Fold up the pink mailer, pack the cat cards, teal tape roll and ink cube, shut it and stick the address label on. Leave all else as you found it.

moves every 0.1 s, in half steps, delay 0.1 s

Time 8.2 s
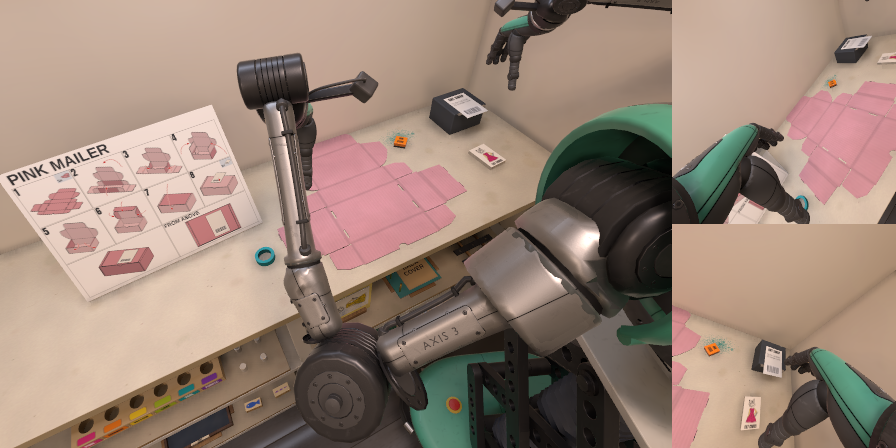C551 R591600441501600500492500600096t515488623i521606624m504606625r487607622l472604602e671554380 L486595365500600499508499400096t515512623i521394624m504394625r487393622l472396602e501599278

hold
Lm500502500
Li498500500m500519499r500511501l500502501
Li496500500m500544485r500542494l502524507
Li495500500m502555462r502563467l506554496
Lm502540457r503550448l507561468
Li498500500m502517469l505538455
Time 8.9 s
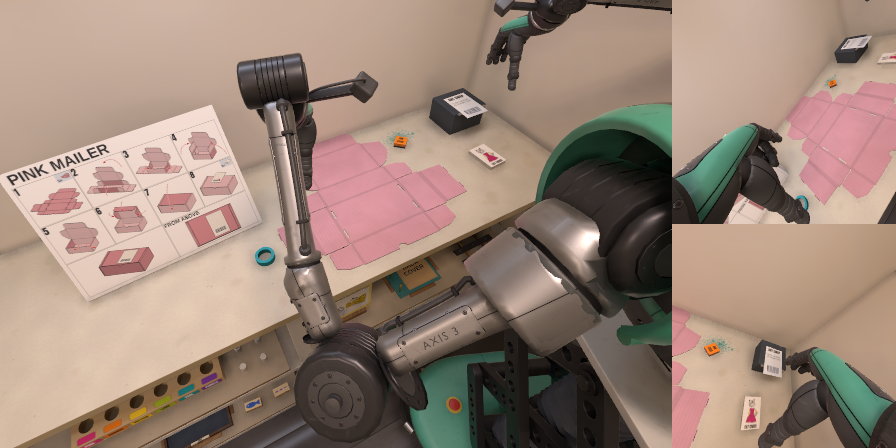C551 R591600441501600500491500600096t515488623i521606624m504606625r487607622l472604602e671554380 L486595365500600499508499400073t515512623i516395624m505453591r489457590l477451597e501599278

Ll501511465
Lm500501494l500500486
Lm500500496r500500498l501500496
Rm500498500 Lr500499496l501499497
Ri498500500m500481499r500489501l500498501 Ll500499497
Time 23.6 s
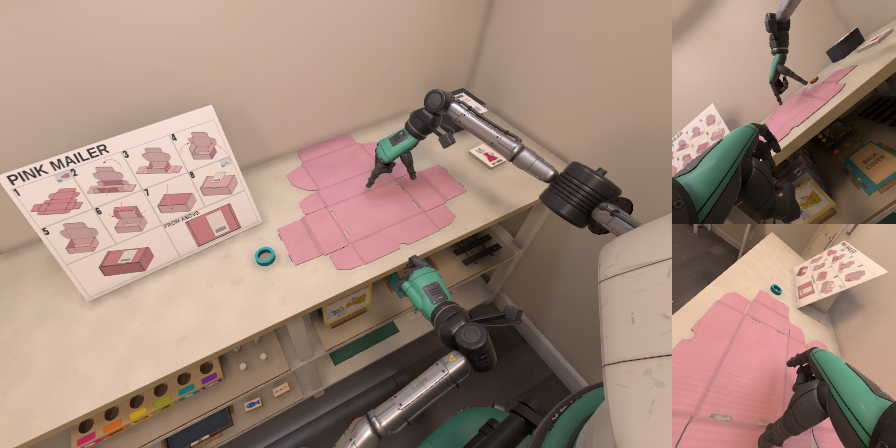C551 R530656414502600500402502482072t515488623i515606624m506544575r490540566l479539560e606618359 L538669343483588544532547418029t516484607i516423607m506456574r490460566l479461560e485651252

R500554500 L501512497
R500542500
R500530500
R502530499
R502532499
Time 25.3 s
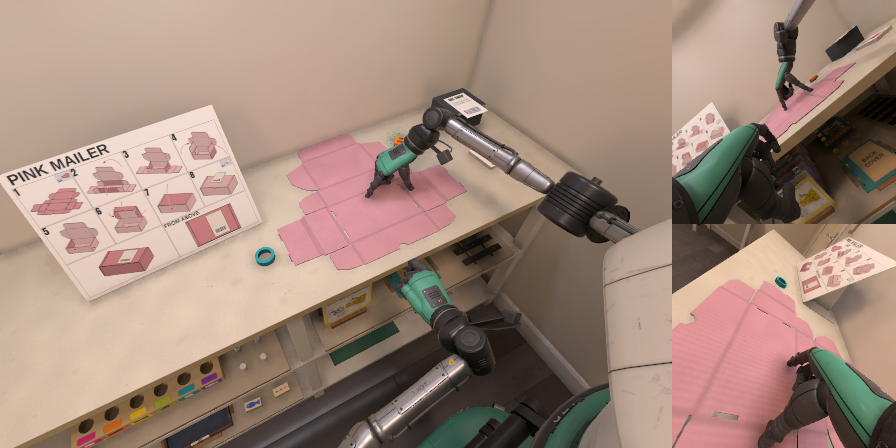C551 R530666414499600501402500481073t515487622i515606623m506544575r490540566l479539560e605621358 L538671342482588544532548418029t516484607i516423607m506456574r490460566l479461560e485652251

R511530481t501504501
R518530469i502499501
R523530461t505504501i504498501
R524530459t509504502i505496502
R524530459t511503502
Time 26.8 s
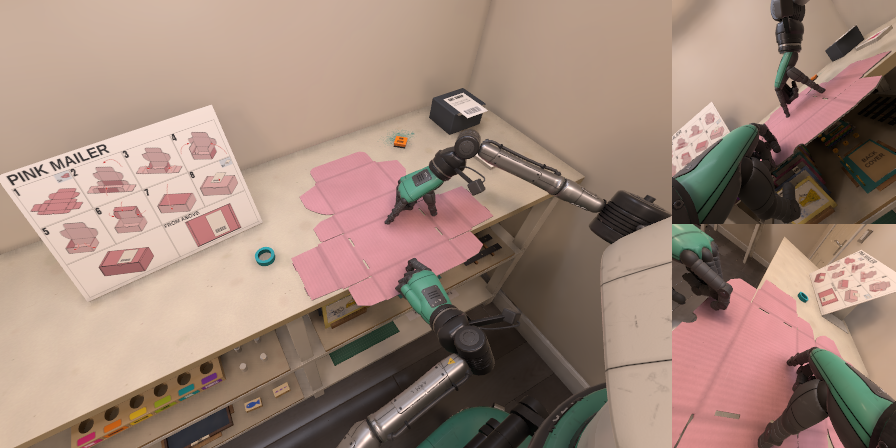C551 R542666390500600502402500481073t516488623i516607623m506544575r490540566l479539560e636632355 L538671343483588544532547418029t516484607i516423607m506456574r490460566l479461560e485652251

R524530459
R525530461
R520530468i502492503
R511530486i502491503
R505530497t509505501
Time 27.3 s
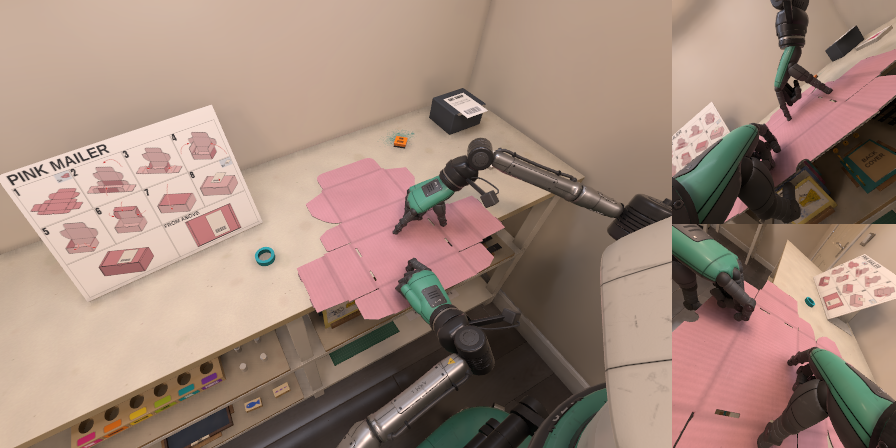C551 R545666383500600502402500481073t516488623i515608623m506544575r490540566l479539560e642632353 L538671343483588544532547418029t516484607i516423607m506456574r490460566l479461560e485652251

Ri502491503
Rt507505502i501490503
Rt508505502i501489503
R505530497t507505502i501488503
Rt506506502i501487504
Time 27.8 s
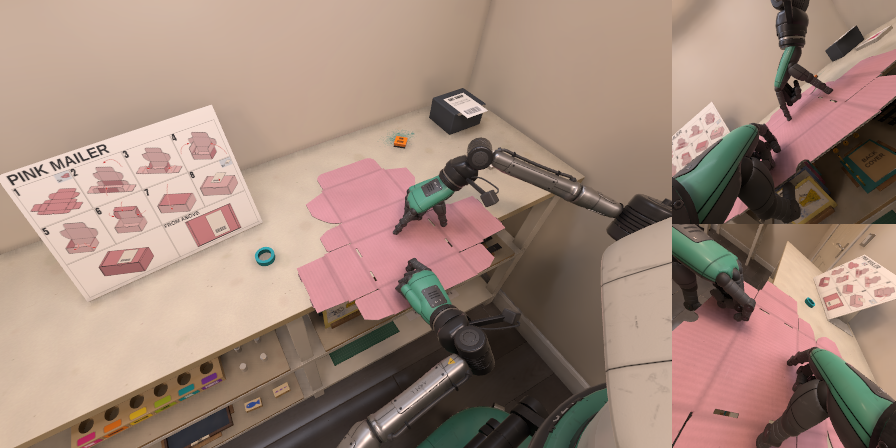C551 R545666383500600502402500481073t518487623i516607623m506544575r490540566l479539560e641632353 L538671342483588544532547418029t516484607i516423607m506456574r490460566l479461560e485652251

Rt505506502i501486504
Ri501485504
Rt504506502i501485504
R510530497t504507502
R517530494497498495500
R521530492497496495500t504507502
R513530496
R504532500
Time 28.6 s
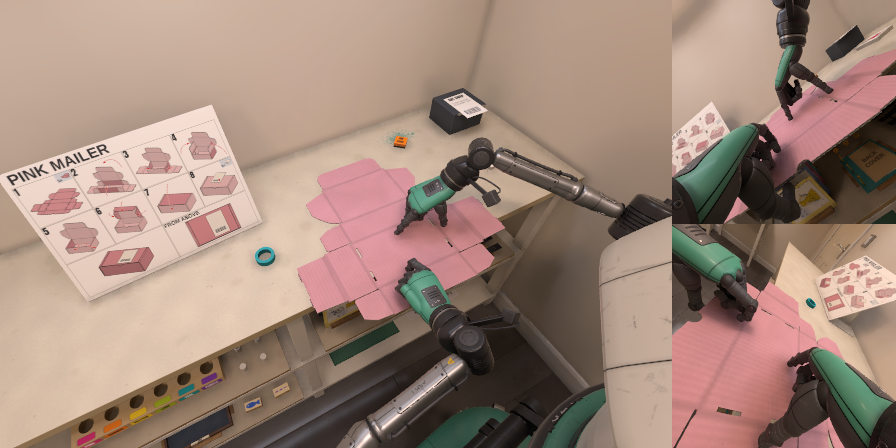C551 R546666382500600501402501480070t515490624i514606623m506544575r490540566l479539560e642632353 L537671343483588544533547418029t516484607i516423607m506456574r490460566l479461560e485652251

hold
Rt504504501
hold
Rt503504501
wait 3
Rt502504501
hold
L495486507491502496500
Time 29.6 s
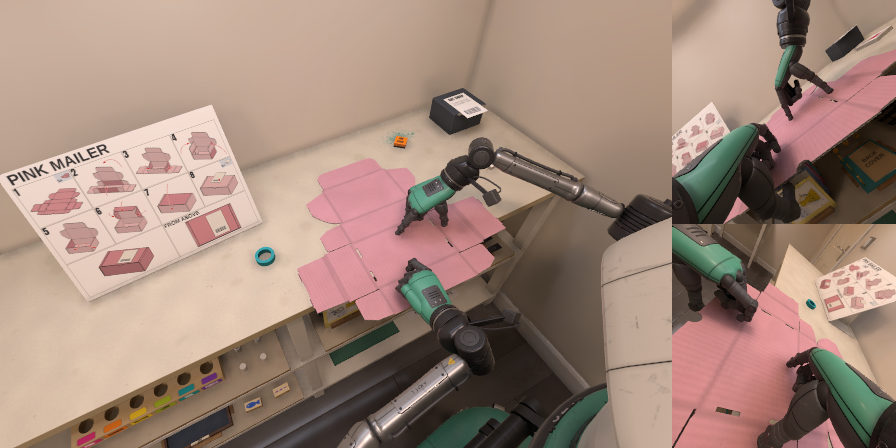C551 R546666383499600501402500480071t516488623i515604624m506544575r490540566l479539560e642632353 L538671342483588544532548418029t516484607i516423607m506456574r490460566l479461560e485652251

R506532499 L489464510480504492500
Rt502505501 L484450517470502488500
Rt501505501 L484448526464500487500e501470551
L482452536466500486500e505468560
Rt500504500 L479458547469500487500e509468558
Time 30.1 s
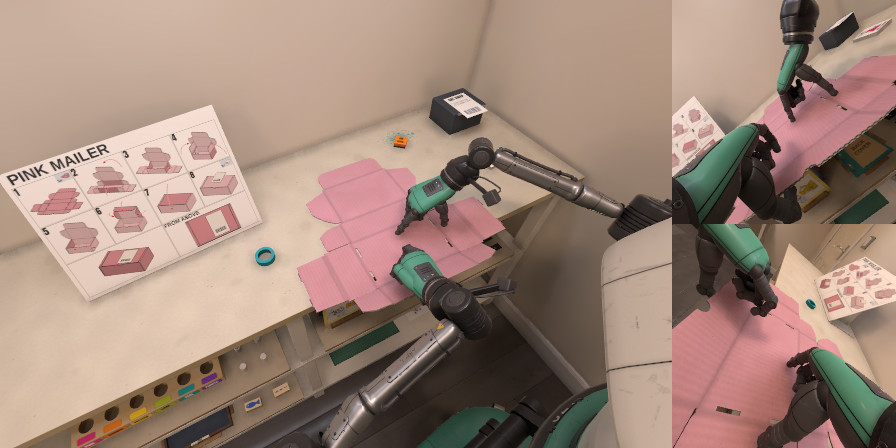C551 R546666383500600501402500480071t516488623i515605624m506544575r490540566l479539560e642632353 L535660346492597522534523409031t517486608i516423607m506456574r490460566l479461560e484646261

L475468553475500490500t499498498
L471476559t499497498
Rt502505501 L470492560t498497498
Rt501505501i503486503 L469506563
L471520555
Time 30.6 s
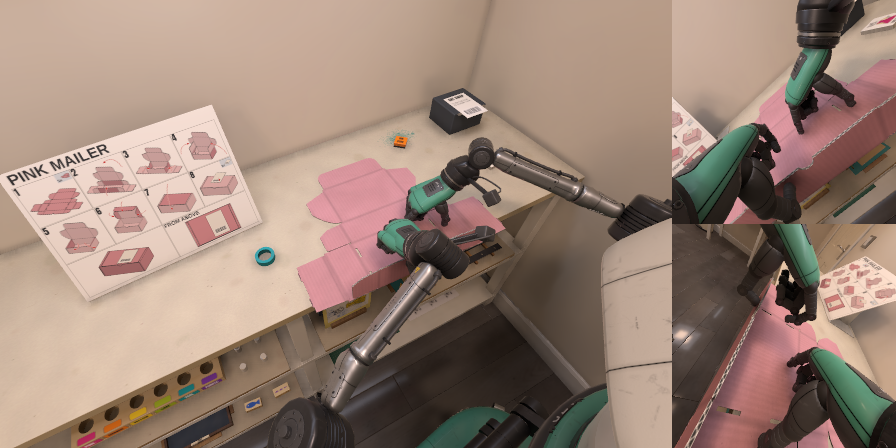C551 R546666383500600501402500480071t516488622i515605624m506544575r490540566l479539560e642632353 L529656359496599511534512407030t517484607i516423607m506456574r490460566l479461560e487641270

Rt500505501 L477532543
L487518522
L500492500
L506470486
Rt499505501 L509462482
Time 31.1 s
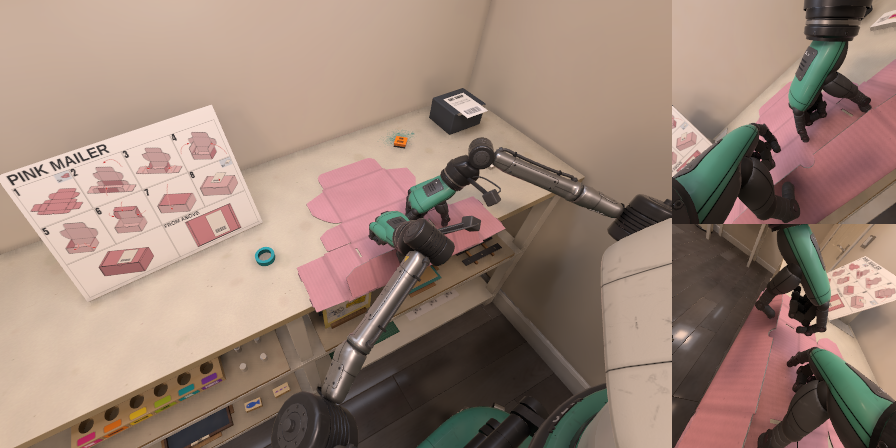C551 R546666383500600501402500480071t516488622i515605623m506544575r490540566l479539560e642632353 L528656362496599511534512407028t515483606i516423607m506456574r490460566l479461560e488640271

L509458482e492484506
L509458482
L506468486t501501500
R506532499500498496500t498505501
hold
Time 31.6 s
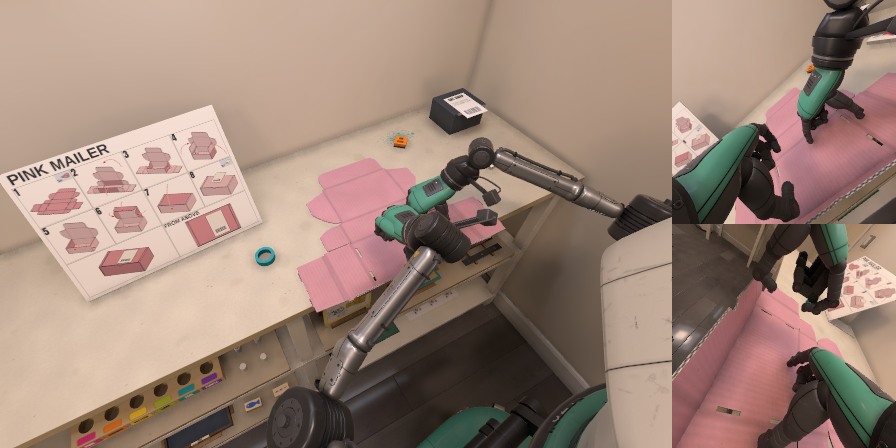C551 R546666383500600501402500480072t516488622i515605623m506544575r490540566l479539560e642632353 L529647357496599511534512407028t516483606i516423607m506456574r490460566l479461560e487637272

Lt500501500
hold
hold
Rt497506501 L500502504t500501500
L502504504
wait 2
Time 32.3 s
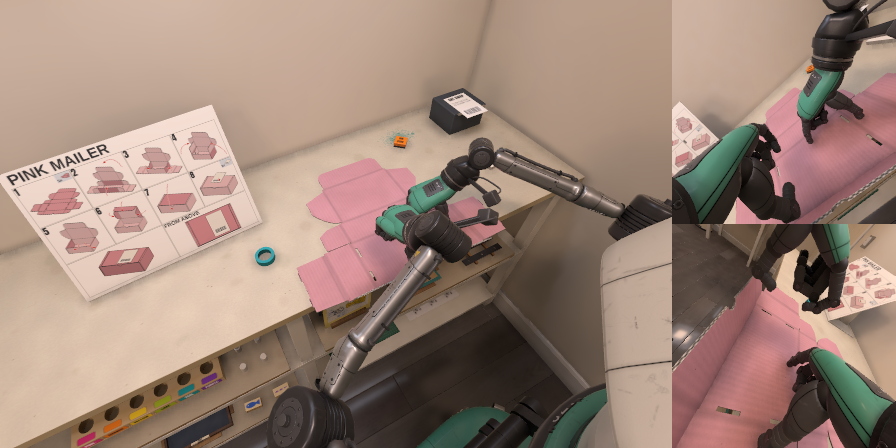C551 R546666383500600501402500480071t516488622i515605623m506544575r490540566l479539560e642632353 L530647357496599511534512407029t516484607i516423607m506456574r490460566l479461560e487638272

Ri503486504 L500502504
Rt497506501
hold
Rt496505501
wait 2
R506532499t496506501 L475512513501516502500
L453522522500532504500
L439530526500538504500
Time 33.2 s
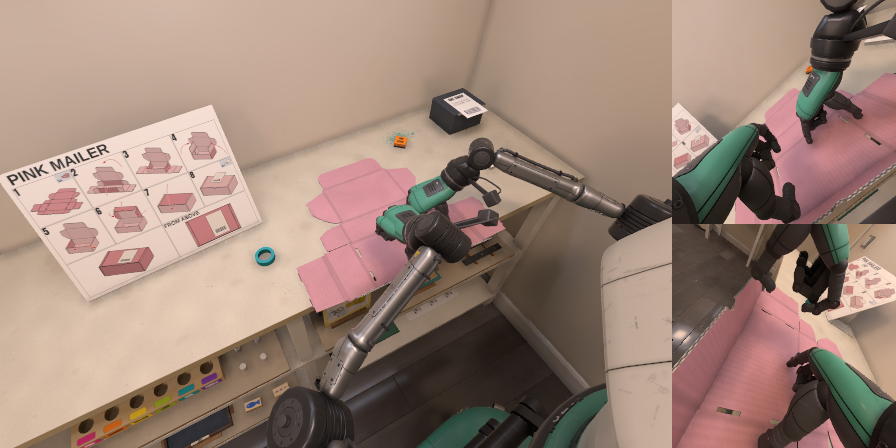C551 R546666383500600501402500481071t516488622i515605624m506544575r490540566l479539560e642632353 L527648359496599512528513405029t516484607i516423607m506456574r490460566l479461560e484638269

L442530527500538504500
L442528527501538506500
L440526528501538506500
L440528528503538505500
Rt496505501 L441528525502538504500
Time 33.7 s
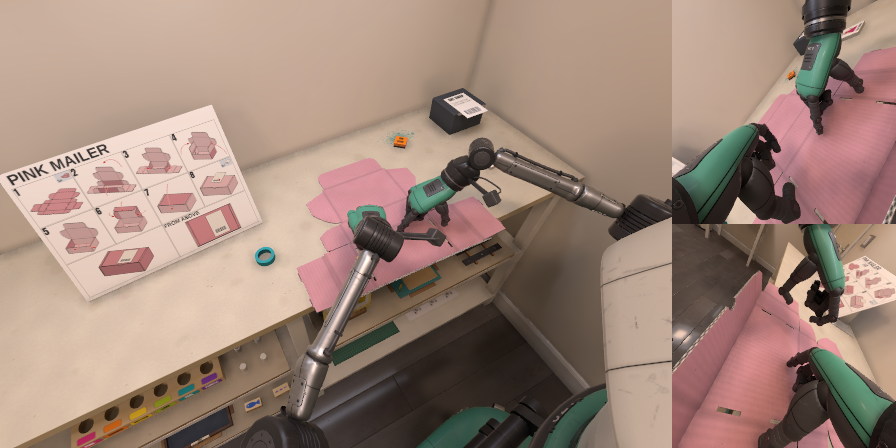C551 R546666383500600501402500481071t516488622i515605624m506544575r490540566l479539560e642632353 L512655365495599514493513401029t516484607i516423607m506456574r490460566l479461560e477636262

L441528525500538504500
L442528527501538506500
L442530527501538506500
Rt495506501 L444528526501540506500
L444528526501540506500
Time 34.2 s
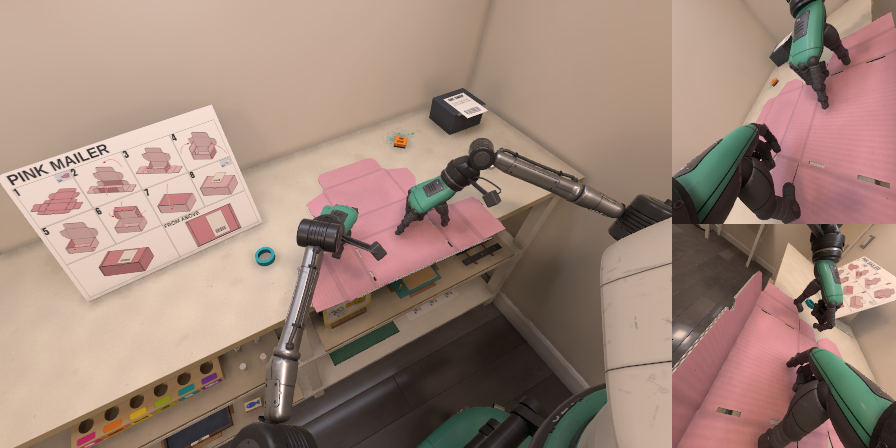C551 R546666383499600501402500481071t515488622i515604624m506544575r490540566l479539560e642632353 L498662371496599516459513410029t516484607i516423607m506456574r490460566l479461560e476633263

L447528524501536506500
L463518516500522504500
hold
hold
hold
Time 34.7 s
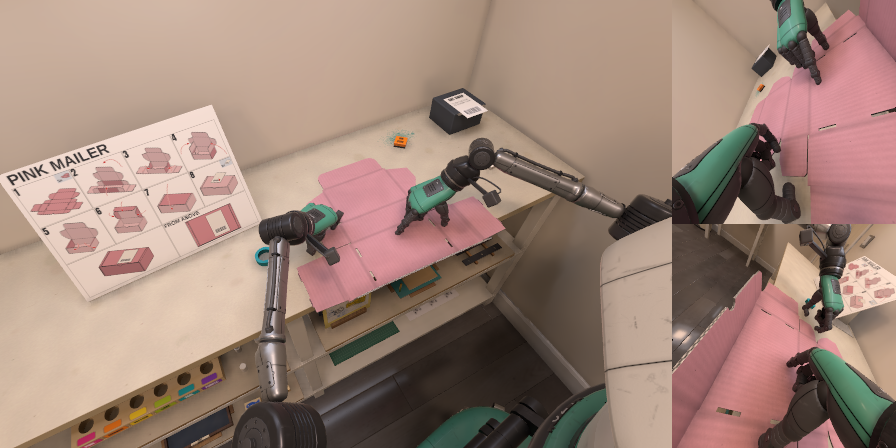C551 R546666383500600501402500481071t515488622i515605624m506544575r490540566l479539560e642632353 L489666375497598518440512421029t516484607i516423607m506456574r490460566l479461560e478631267

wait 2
L500504504
hold
L500504504500502500500
hold
L501506502
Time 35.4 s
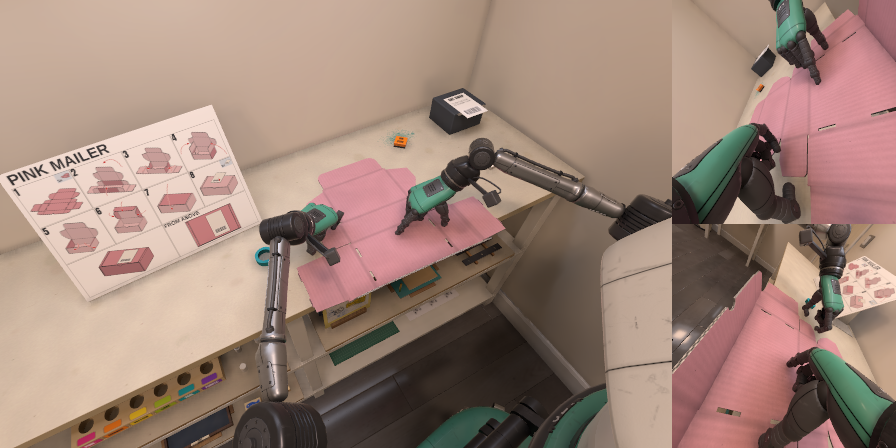C551 R546666383500600501402500481071t515488622i515605624m506544575r490540566l479539560e642632353 L489666375496598518440512421029t516484607i516423607m506456574r490460566l479461560e478631267

L504512503
L504518504
L507520505
L506516504
L504510503
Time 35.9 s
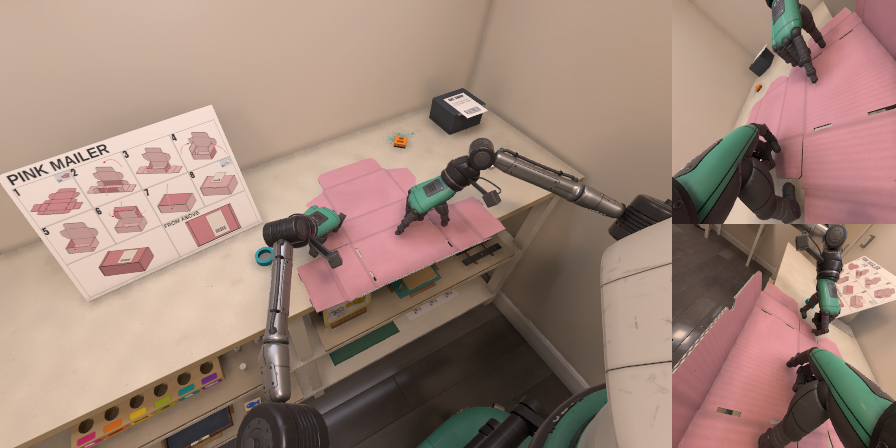C551 R546666383500600501402500481071t515488622i515605624m506544575r490540566l479539560e642632353 L491669375496598518440512421029t516484607i516423607m506456574r490460566l479461560e478632267

hold
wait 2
L504508507
L509508509t501500500
L511508508
L508508507
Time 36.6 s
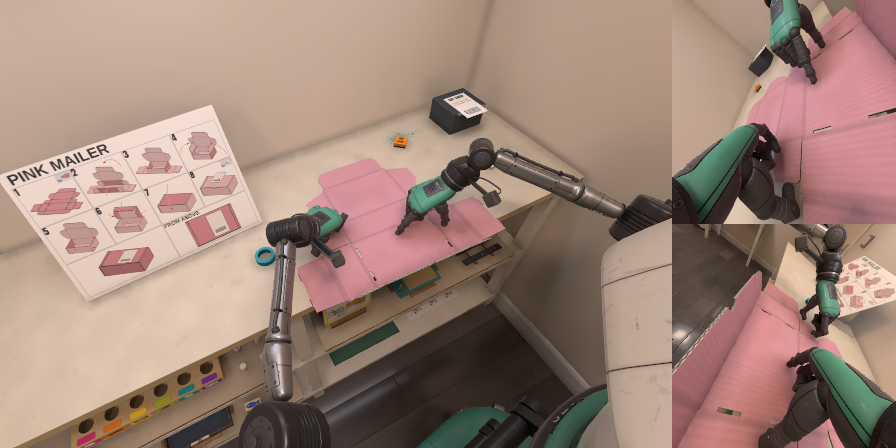C551 R546666383500600502402500481071t515488622i515605624m506544575r490540566l479539560e642632353 L492669376496598518440512421029t515484607i516423607m506456574r490460566l479461560e479632268

hold
L505508506t502500500
hold
Lt503500500
hold
L505504506t503499500
L511490508
L514472511
L520460512t504498499
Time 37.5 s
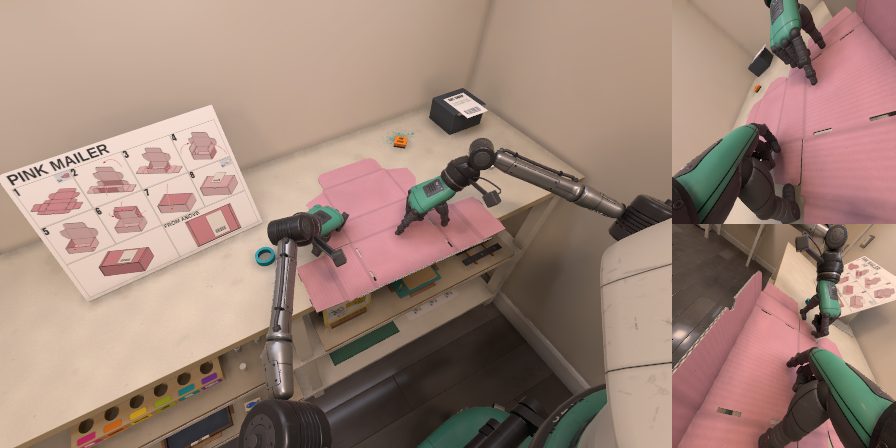C551 R546666383500600501402500481071t515488622i515604624m506544575r490540566l479539560e642632353 L492667376496598517440511421031t515486608i516423607m506456574r490460566l479461560e479631268

L525458514
L530462516t504496498e500480513
Ri504487503 L528474515t504496498
L503502505t504496498
L478532496
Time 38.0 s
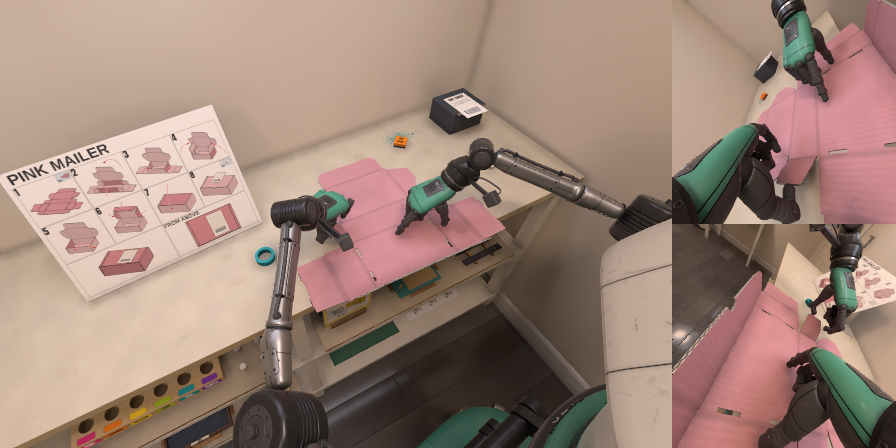C551 R546666383499600502402500481071t515488622i515604624m506544575r490540566l479539560e642632353 L496657378496598518440512421029t516484607i516423607m506456574r490460566l479461560e478627270

L463550494
Rt496505501 L470550497
L480532501
Lt498502500
hold
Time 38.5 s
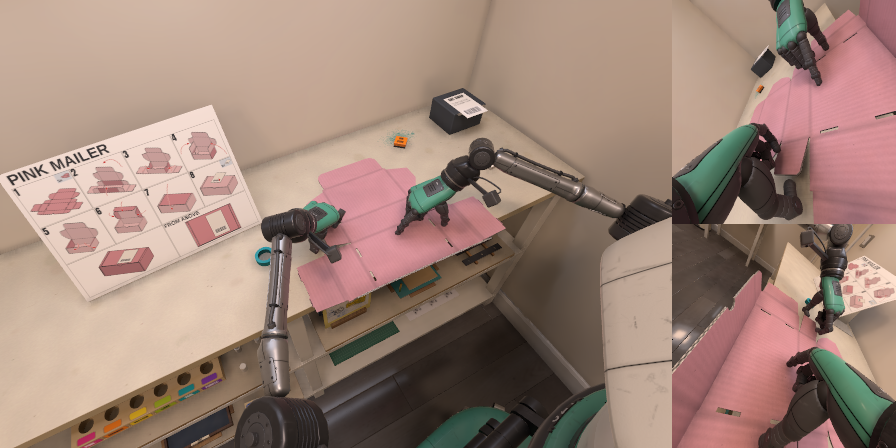C551 R546666383499600501402500481071t515488622i516604624m506544575r490540566l479539560e642632353 L490666376496598518440512421027t519482606i516423607m506456574r490460566l479461560e478630268

Lt498502501
Rt496505500
Lt499501500
hold
Ri503487504
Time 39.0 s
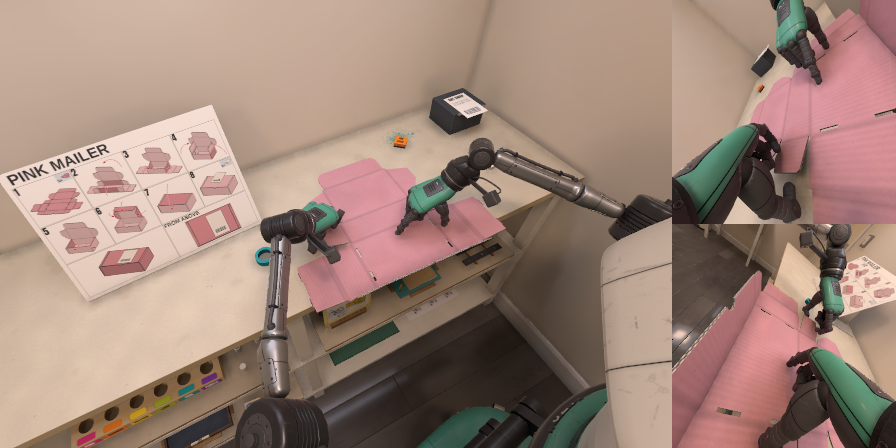C551 R546666383500600501402500481071t515488622i516605624m506544575r490540566l479539560e642632353 L490666376496598518440512421029t516484607i516423607m506456574r490460566l479461560e478630268

Rt495506502
hold
L506500508
Rt496505500 L523492515
Rt496505500 L535482521
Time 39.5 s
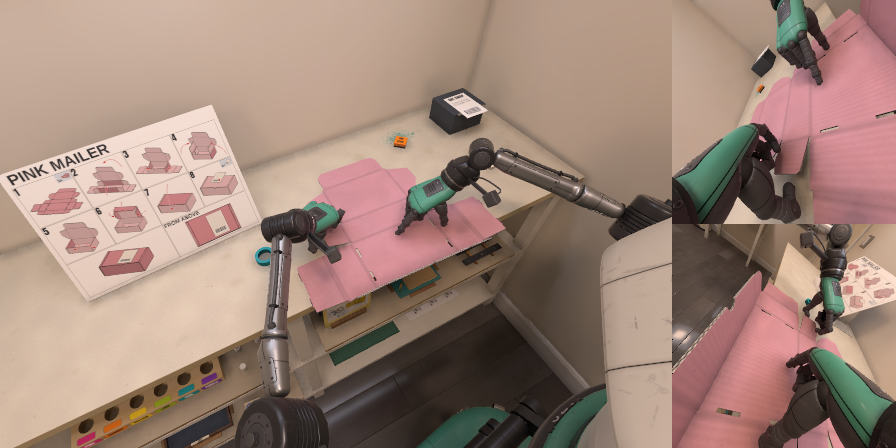C551 R546666383499600501402500481071t515488623i515604624m506544575r490540566l479539560e642632353 L491665377496598518440512421029t516484607i516423607m506456574r490460566l479461560e479630269

L540468522
L546464524
Rt494505501 L549468527
Rt495505501i502487503 L553484529
L556496532
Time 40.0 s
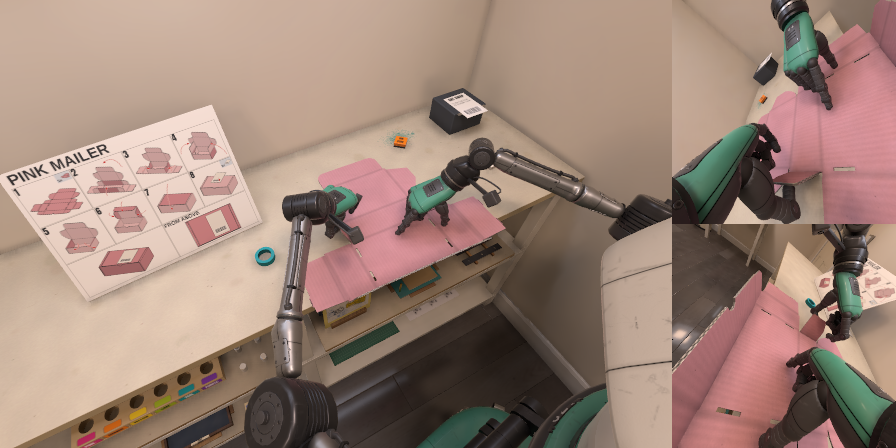C551 R546666383499600501402500481071t514488622i515604624m506544575r490540566l479539560e642632353 L503657383496598518440512421030t516484607i516423607m506456574r490460566l479461560e483627275

L556510530
L553522529
Rt496505500 L548534525t501499500
Rt497505500 L540546522e523508515
Rt496505500i503487503 L529544517
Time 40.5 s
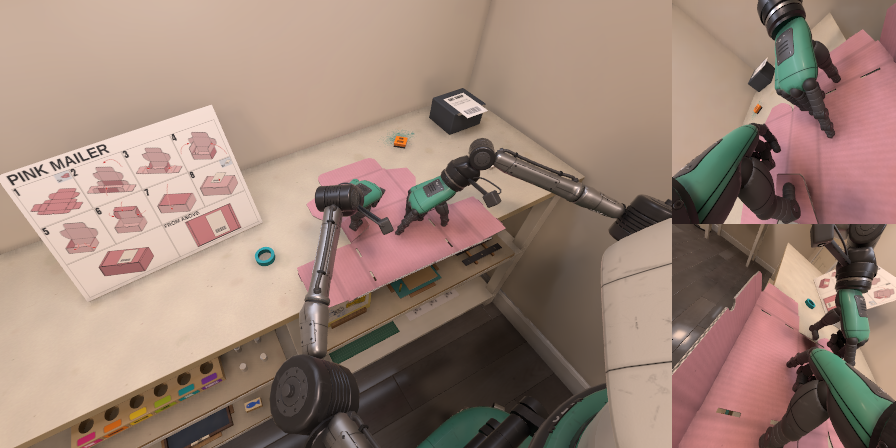C551 R546666382499600501402500481071t515488622i515604624m506544575r490540566l479539560e642632353 L516663389496598517440512421029t516484607i516423607m506456574r490460566l479461560e490628281

Rt497505501 L513526512
L495500503
Rt496505501 L476472492
L462454486t500501500
L456450484
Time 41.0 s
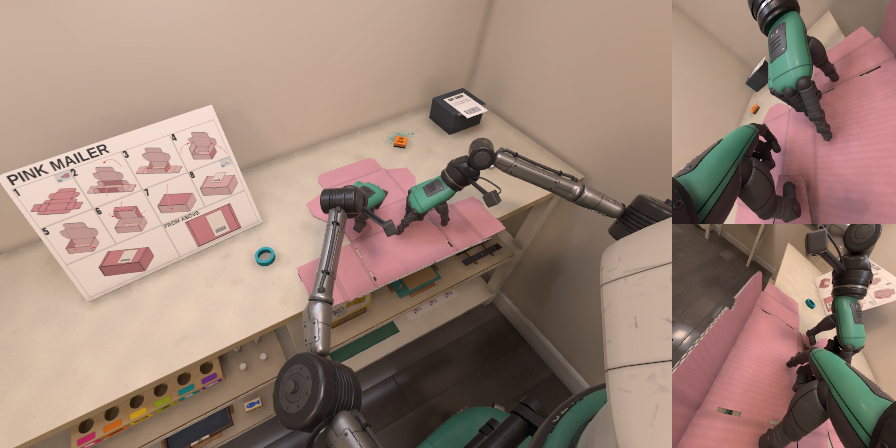C551 R546666383499600501402500480071t515488622i515604624m506544575r490540566l479539560e642632353 L514661388496598518440512421029t517483607i516423607m506456574r490460566l479461560e488627280

L459448485
L464442487t499500500
L474452493
L486476498
hold
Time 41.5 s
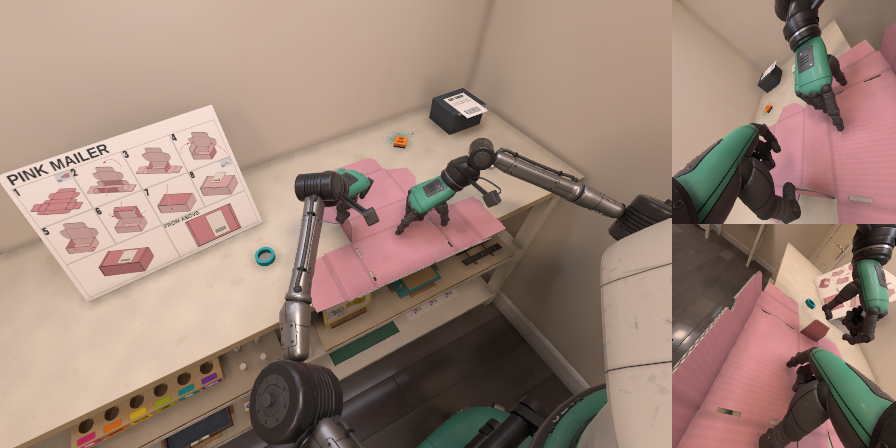C551 R546666383499600501402500480071t515488622i515604624m506544575r490540566l479539560e642632353 L506648384496598518440512421029t516484607i516423607m506456574r490460566l479461560e483623278

Rt497505500
hold
hold
hold
hold
hold
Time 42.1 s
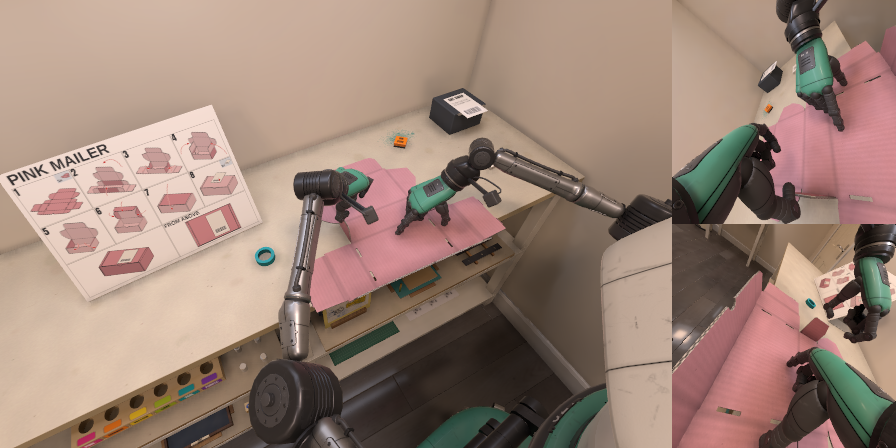C551 R546666383500600501402500480071t515488622i515605624m506544575r490540566l479539560e642632353 L506648384496598518440512421029t516484607i516423607m506456574r490460566l479461560e483623278

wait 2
L501502497499498498500
Rt497504501 L507506465498492496500
L511510429497484495500
Rt497505501 L514512408496480493500e447530417
L517510404496480491500
Rt498505501 L519510403496480491500
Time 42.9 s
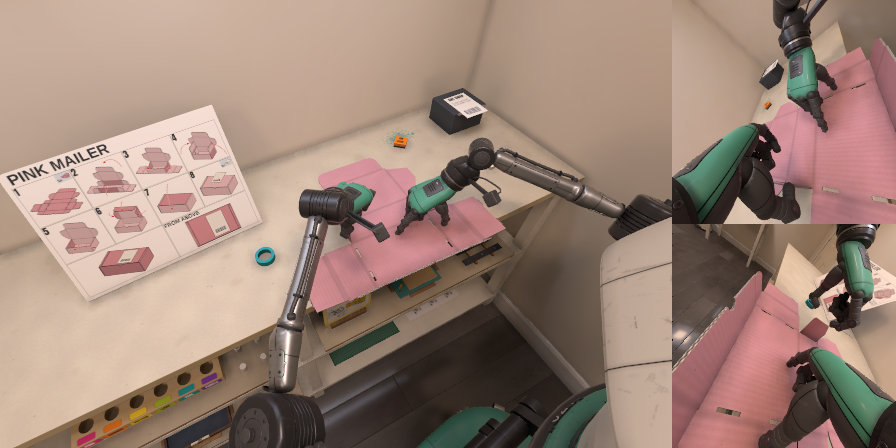C551 R546666383499600501402500480071t515488622i515604624m506544575r490540566l479539560e642632353 L509650369498599516450513414029t516484607i516423607m506456574r490460566l479461560e473629263

L519510403496480491500
L517510404494480492500
L518510406494480492500
L518510406494480492500
L516510411495482494500
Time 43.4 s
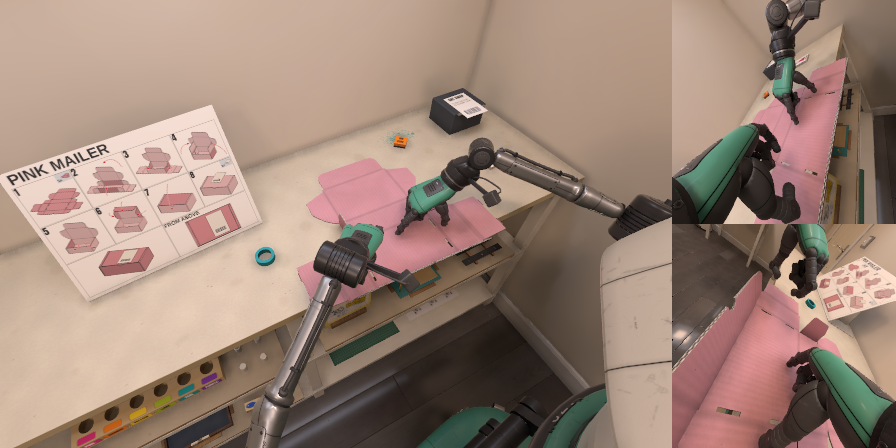C551 R546666383499600501402500480071t515488622i515604624m506544575r490540566l479539560e642632353 L514652343502599513467513406029t516484607i516423607m506456574r490460566l479461560e467633242

L510508444496488496500
hold
hold
hold
L499502503
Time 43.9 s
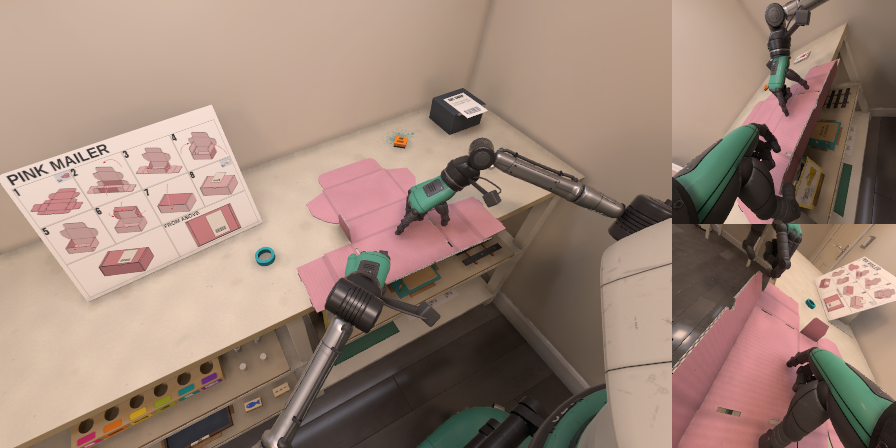C551 R546666383499600501402500480071t515488622i515605624m506544575r490540566l479539560e642632353 L516653333503599512474512404029t516484607i516423607m506456574r490460566l479461560e466633235

hold
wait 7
L492532515
L486562530
L481574538500502500500
L480560541500506500500
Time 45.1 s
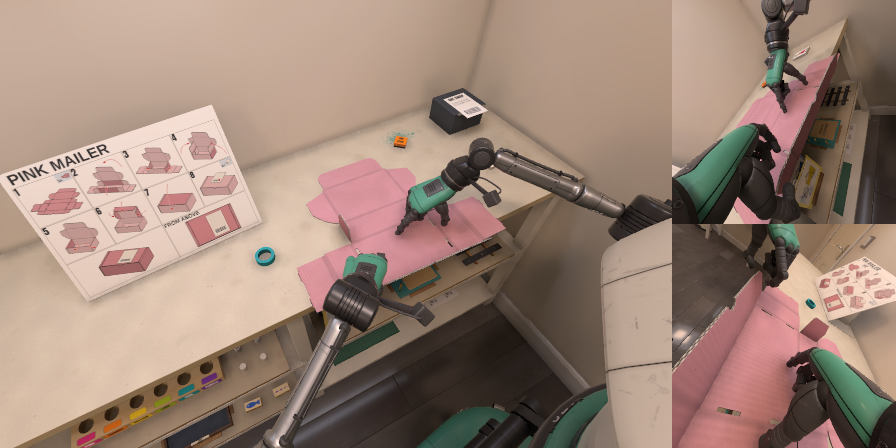C551 R546666383499600502402500480071t515488622i515605624m506544575r490540566l479539560e642632353 L514660336503599511474512404029t516484607i516423607m506456574r490460566l479461560e468636236

L482526549500516500500
L484496557500526500500
L497484560498534501500
L511486557495536503500
L529488553494538505500e517478579
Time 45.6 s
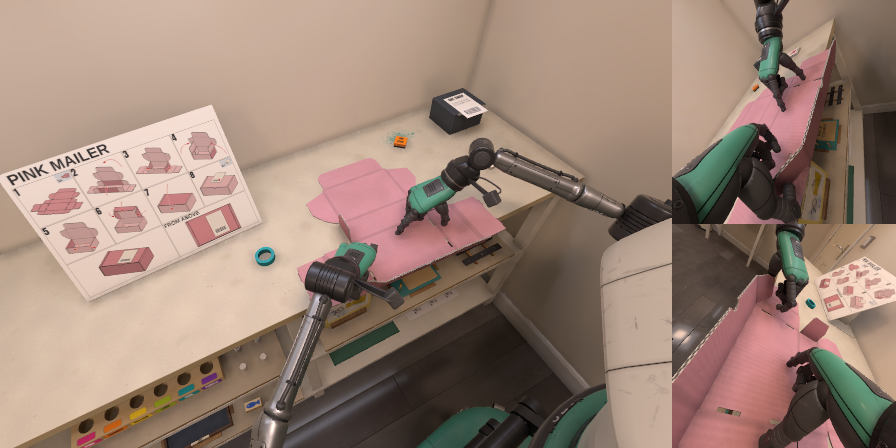C551 R546666383499600502402500480071t515488622i515605624m506544575r490540566l479539560e642632353 L511664349505599509455510411030t516484607i516423607m506456574r490460566l479461560e470635249

L541490546492538506500
L554496536490536507500
L563500522490536507500
L565506510490534503500
L563512497489534496500
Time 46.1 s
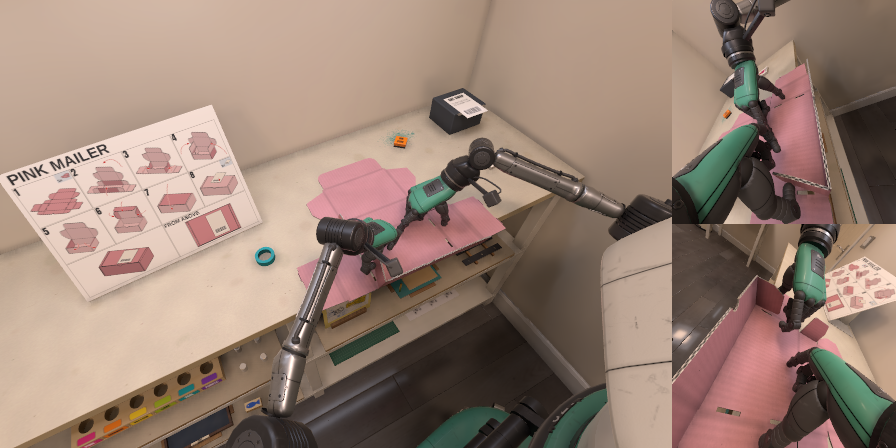C551 R546666383499600501402500480071t515488622i515605624m506544575r490540566l479539560e642632353 L524662357501600500428501431030t516484607i516423607m506456574r490460566l479461560e477631267

L559516484487534493500
L551516477487528493500
L517498489496508496500
L485474505505486502500
Rt499504500 L471452505509474504500t501500500
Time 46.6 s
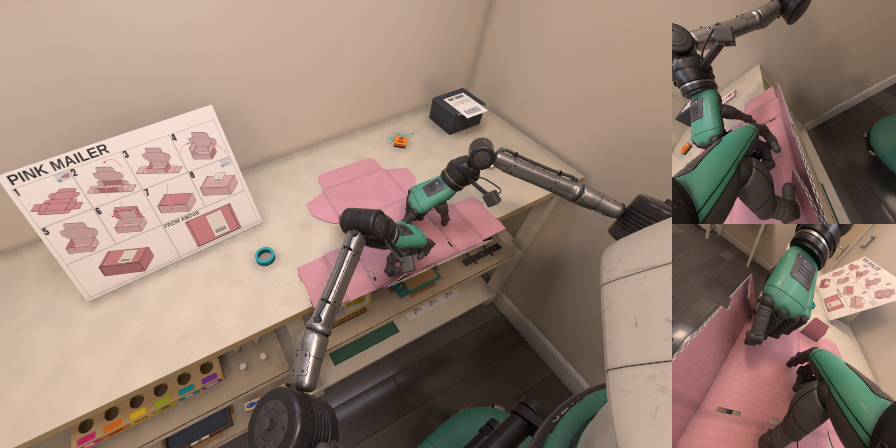C551 R546666383499600501402500480071t515488622i515605624m506544575r490540566l479539560e642632353 L534663353505600493416500446029t515484607i516423607m506456574r490460566l479461560e480632270

L479440495508472503500
L487434487509472500500
Rt498505501 L485436483509472500500
L467462479513470498500e464490451
L448492477515470495500
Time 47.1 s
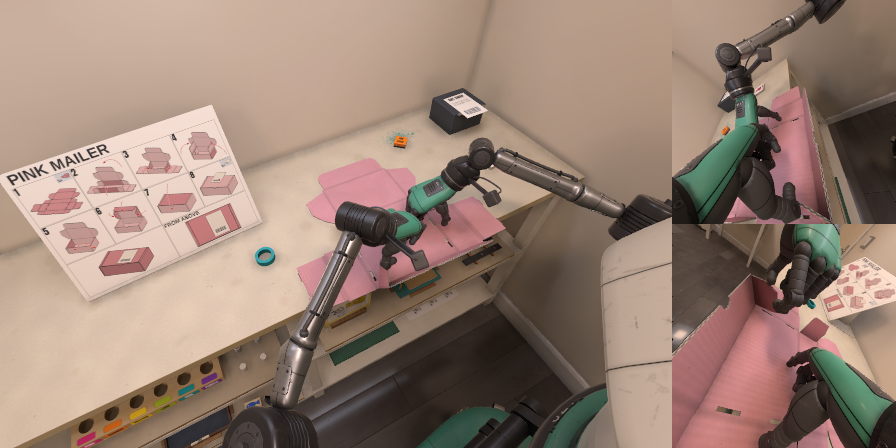C551 R546666383499600501402500480071t515488621i515605624m506544575r490540566l479539560e642632353 L529647350503600503432504427029t516484607i516423607m506456574r490460566l479461560e472628261

L438512475517468494500
L439514477517468494500
L441514476517468494500
L441518476517468494500
L444524477517468494500
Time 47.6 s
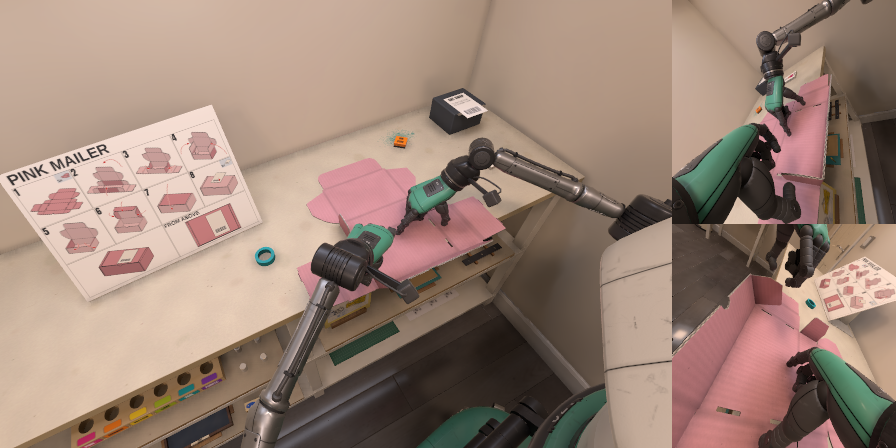C551 R546666383499600501402500480071t515488622i515605624m506544575r490540566l479539560e642632353 L514649344505598520457520412029t516484607i516423607m506456574r490460566l479461560e466632239

L446530478517468494500
L448536477517468494500
L448538477518468495500
L451538478516468496500
L451538478515468495500
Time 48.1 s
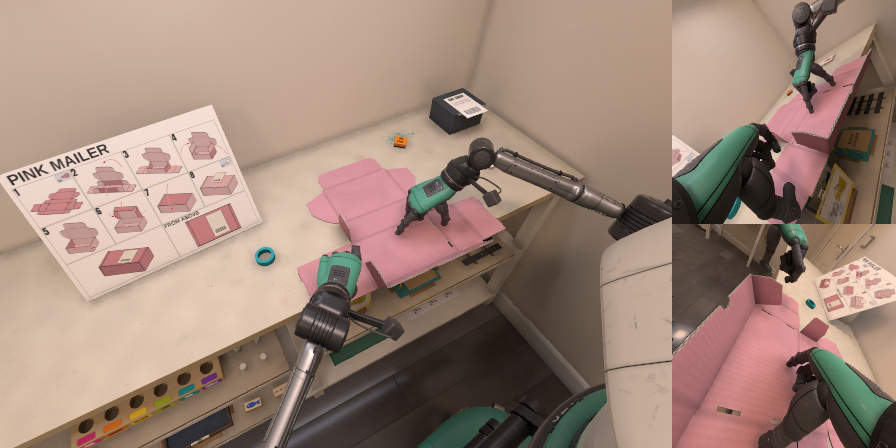C551 R546666383499600501402500480071t515488622i515605624m506544575r490540566l479539560e642632353 L500656338502593537485537408029t516484607i516423607m506456574r490460566l479461560e466634219

L453536477517470494500
L453536479517472494500
L471524488510480497500
L487510497
hold
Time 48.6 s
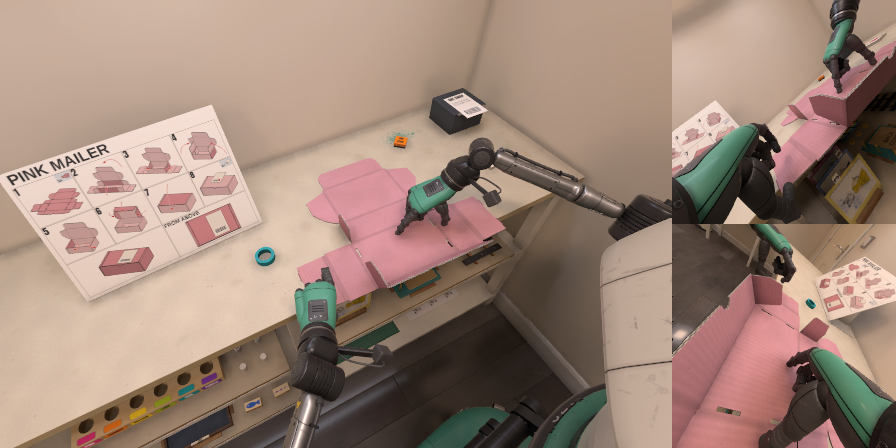C551 R546666383499600502402500480071t515488622i515605624m506544575r490540566l479539560e642632353 L490663333496588548508548413029t516484607i516423607m506456574r490460566l479461560e471637208

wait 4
Rt499504501
hold
R509532496497496495500
R512532492
R513532491497494495500
R513532491498492496500 L501502502
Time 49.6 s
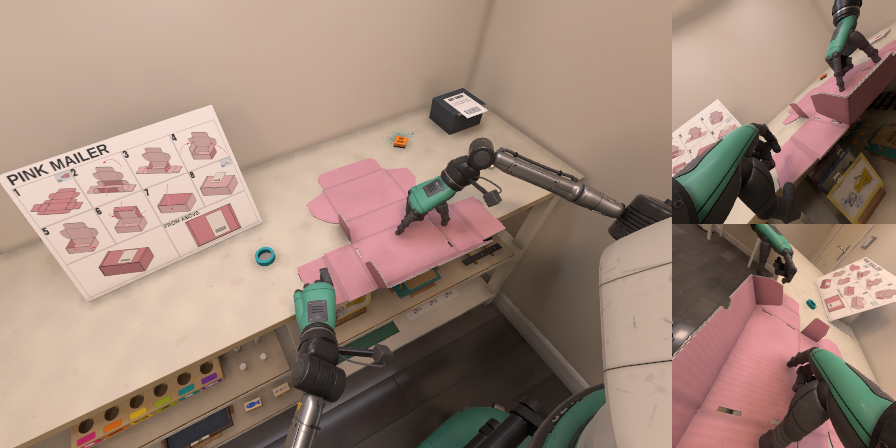C551 R546666382500600501402500479071t513488622i514605624m506544575r490540566l479539560e643632353 L490663333496588548508548413029t516484607i516423607m506456574r490460566l479461560e470637208

R509532496
R504532500t502503500
R504532503
Ri504488503
Rt501503501
